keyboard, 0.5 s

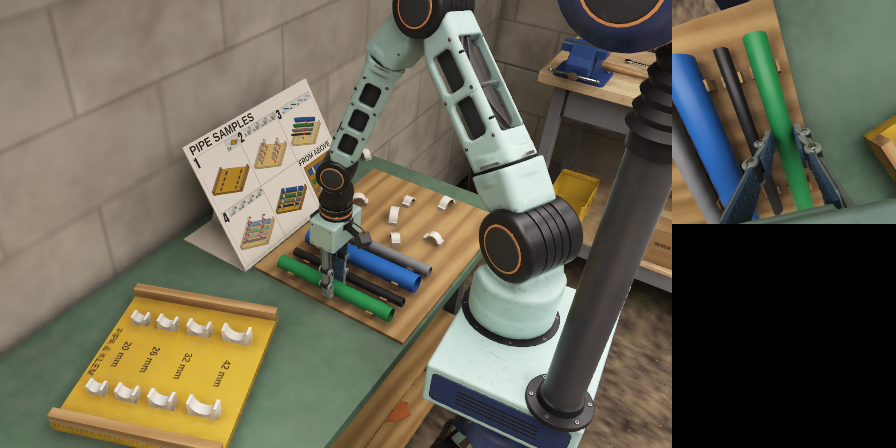R 16 906 974, 0 100 0, -57 0 -82, 30. Base. Camera 943, 1 61 79, 100 -2 0

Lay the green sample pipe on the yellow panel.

> a35 r47 s26 e8 x9
